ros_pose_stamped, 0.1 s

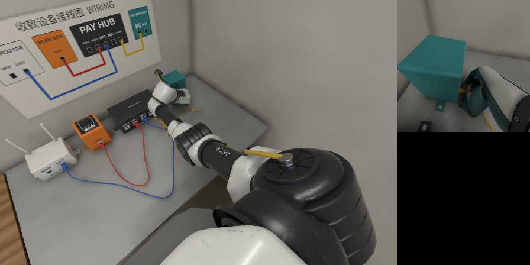R 630 -454 28, 45 -6 -89, -22 -97 -4, 2, tips 14 34 107, 19 55 109, 7 45 63, -10 43 56, -22 42 51. Base. Head -43 52. Camera 55 -55 662, 44 -42 -79, -68 -74 1
pose: {position: {x: 0.6304, y: -0.4536, z: 0.0279}, orientation: {x: 0.966, y: -0.113, z: 0.233, w: 0.006}}
gripper: {position: 0.0017}
thumb: {thumb_x: 0.0142, thumb_y: 0.0336, thumb_z: 0.1070}
index: {index_x: 0.0186, index_y: 0.0553, index_z: 0.1094}
middle: {middle_x: 0.0068, middle_y: 0.0451, middle_z: 0.0631}
ring: {ring_x: -0.0097, ring_y: 0.0428, ring_z: 0.0561}
little: {little_x: -0.0221, little_y: 0.0419, little_z: 0.0512}
base: {forward: 0.0000, left: 0.0000, turn_left: 0.000}
head: {pan: -0.745, tilt: 0.901}

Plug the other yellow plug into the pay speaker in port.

pose: {position: {x: 0.6301, y: -0.4532, z: 0.0272}, orientation: {x: 0.966, y: -0.114, z: 0.232, w: 0.006}}
gripper: {position: 0.0106}
thumb: {thumb_x: 0.0148, thumb_y: 0.0254, thumb_z: 0.1075}
index: {index_x: 0.0171, index_y: 0.0644, index_z: 0.1089}
middle: {middle_x: 0.0068, middle_y: 0.0446, middle_z: 0.0656}
ring: {ring_x: -0.0098, ring_y: 0.0419, ring_z: 0.0580}
little: {little_x: -0.0220, little_y: 0.0419, little_z: 0.0527}
base: {forward: -0.0003, left: 0.0000, turn_left: -0.001}
